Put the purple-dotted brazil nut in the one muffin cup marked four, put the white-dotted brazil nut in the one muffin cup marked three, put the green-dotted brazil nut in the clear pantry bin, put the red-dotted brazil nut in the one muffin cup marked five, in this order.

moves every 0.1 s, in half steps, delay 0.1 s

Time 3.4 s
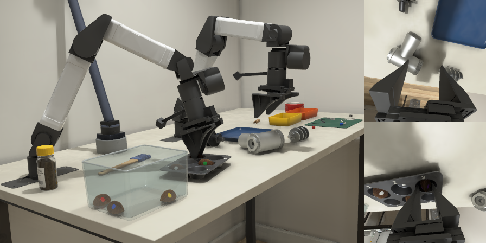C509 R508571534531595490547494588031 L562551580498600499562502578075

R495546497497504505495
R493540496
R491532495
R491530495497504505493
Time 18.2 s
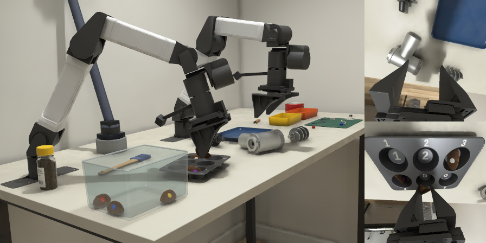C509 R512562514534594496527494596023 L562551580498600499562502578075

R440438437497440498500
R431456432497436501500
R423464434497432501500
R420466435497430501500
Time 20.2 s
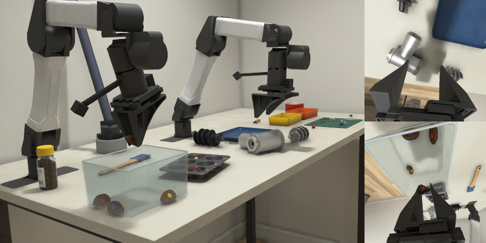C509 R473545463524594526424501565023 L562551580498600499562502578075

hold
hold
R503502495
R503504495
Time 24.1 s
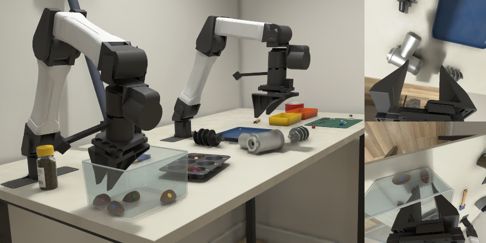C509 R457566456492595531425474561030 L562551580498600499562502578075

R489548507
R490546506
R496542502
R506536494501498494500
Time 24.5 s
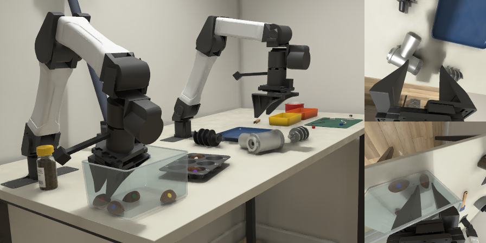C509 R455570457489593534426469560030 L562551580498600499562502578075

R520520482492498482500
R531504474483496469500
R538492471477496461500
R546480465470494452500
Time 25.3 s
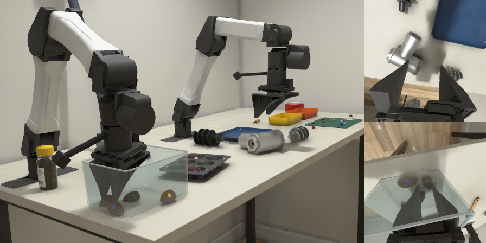C509 R460571454507597522421492561030 L562551580498600499562502578075

R500544504504498498500
R500538504505498499497
hold
hold
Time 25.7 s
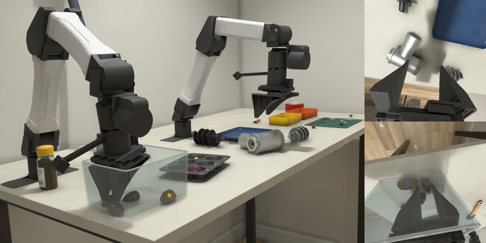C509 R460574454509597521421494561030 L562551580498600499562502578075

hold
hold
hold
R498524503504498500497
hold
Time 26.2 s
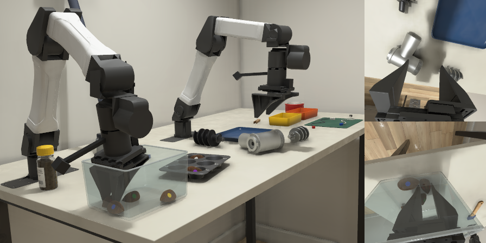C509 R460574454509597521421494560027 L562551580498600499562502578075

R498522503504500500497
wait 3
R500482500501498498500
R499440497499498495500
R493404505
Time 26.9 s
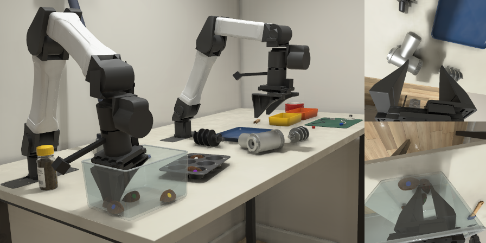C509 R460574454509597521421495560023 L562551580498600499562502578075

R489370510
R489340510492502490500
R492330514489504487500
R508342530488510486500
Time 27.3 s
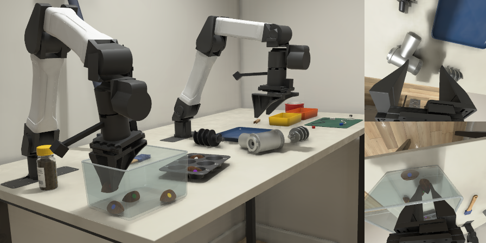C509 R460563454511597520420497560023 L562551580498600499562502578075

R532366549489514487500
R560408575494516490500
R588448596500514493500
R602486606504512498500
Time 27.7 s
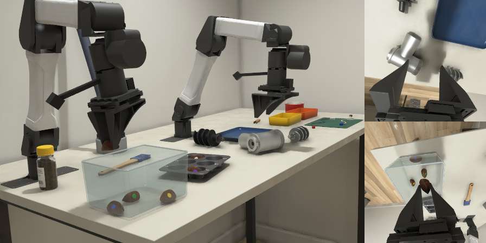C509 R464543457519598512422507562023 L562551580498600499562502578075

R606510608506512501500
R609524603
R610540597502512504500
R609550594502512504500
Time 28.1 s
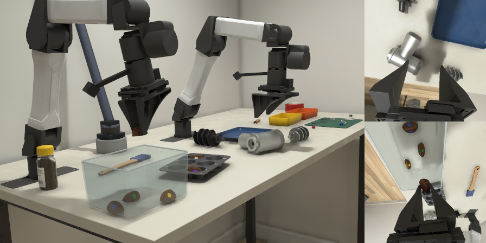C509 R478541474519597514421506562023 L562551580498600499562502578075

R608550593
R607550595500512500500
R606550597500510500500
R601554601
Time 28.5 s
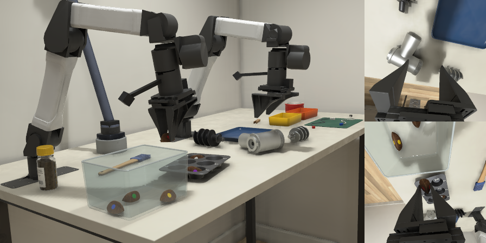C509 R492549489516597517421502562023 L562551580498600499562502578075

R597558603502508501500
R587560600502506501500
R580556593502506501500
R569546575500504500500
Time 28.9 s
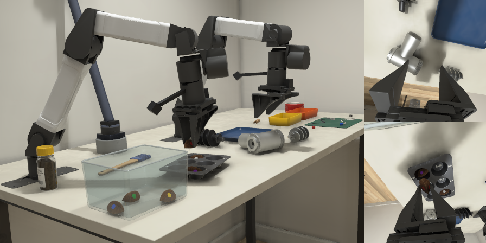C509 R504556504514597518421501561023 L562551580498600499562502578075

R555536556500504500500
R543524537498502499500
R532516521
hold
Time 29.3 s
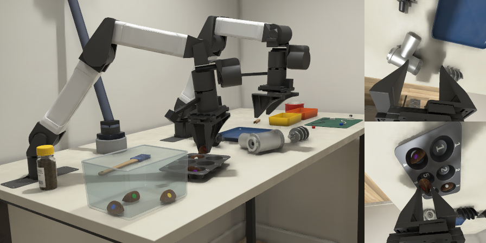C509 R512562514514597519421499561023 L562551580498600499562502578075

hold
R511510504
hold
R509508505
R503504511501500498500
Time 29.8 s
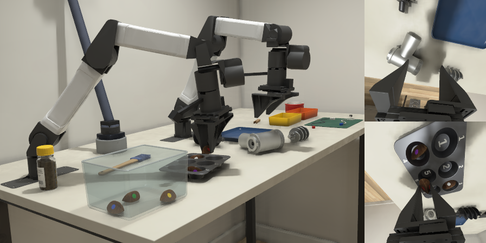C509 R514562515515597519421500561023 L562551580498600499562502578075

R498500515503500495500
R501504519504500493500
R500514521504500493500
R501530519505500496500
R504546516504500498500
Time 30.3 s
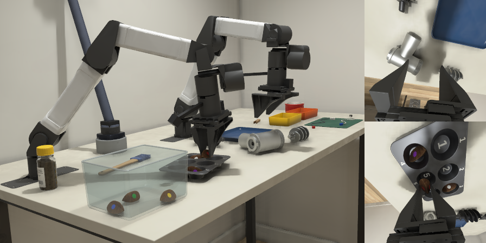C509 R513565515513597519421499561023 L562551580498600499562502578075

R504546516503502499500
R501544514
R496540514503502502500
R495536513502500504504
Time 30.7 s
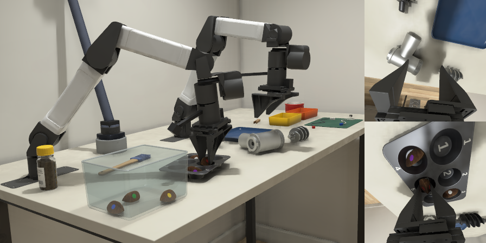C509 R513570516513597519421499561023 L562551580498600499562502578075

R495530513502500504500
hold
hold
hold
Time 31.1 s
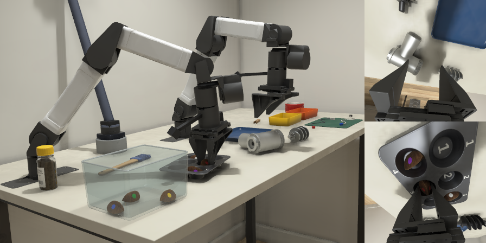C509 R512572516513597519421499561027 L562551580498600499562502578075

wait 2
R498480511503500499500
R498442508502500497500
R483410506499502502500
R464380502496502507500
R454356496486504508500
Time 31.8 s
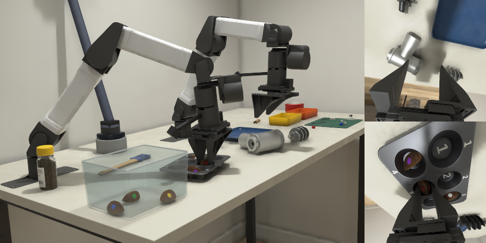C509 R512571516512597519421498561027 L562551580498600499562502578075

R440348492477504507540
R437354493473504507540
R439372497472504504537
R453398500478502501500
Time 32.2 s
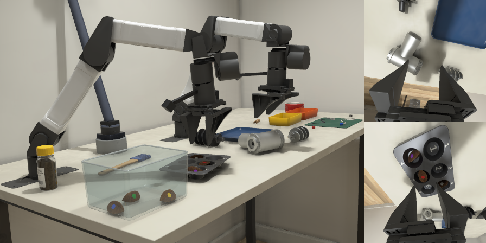C509 R508554516511598514421500561061 L562551580498600499562502578075

R467424504485502498500
R480446502
hold
hold
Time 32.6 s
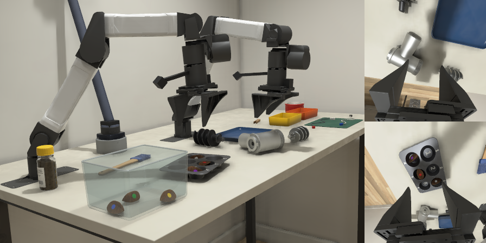C509 R503545516509599506421504561075 L562551580498600499562502578075

hold
R497472501497502494500
hold
hold
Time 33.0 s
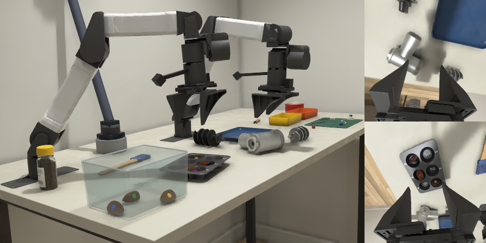C509 R503544516508600505421504561075 L562551580498600499562502578075

hold
hold
hold
R498474503
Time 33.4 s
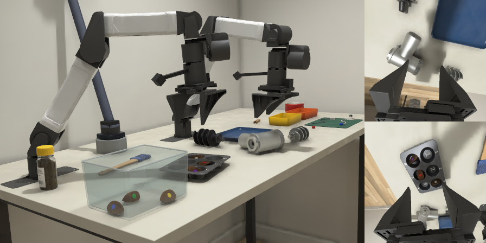C509 R503544516508600505421504561075 L562551580498600499562502578075

hold
hold
hold
hold
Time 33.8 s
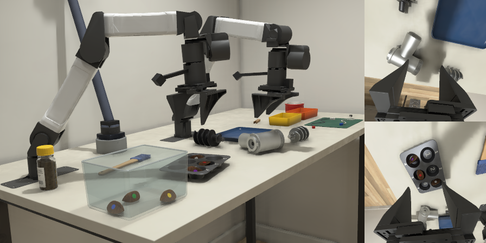C509 R503544516508600505421504561075 L562551580498600499562502578075

done
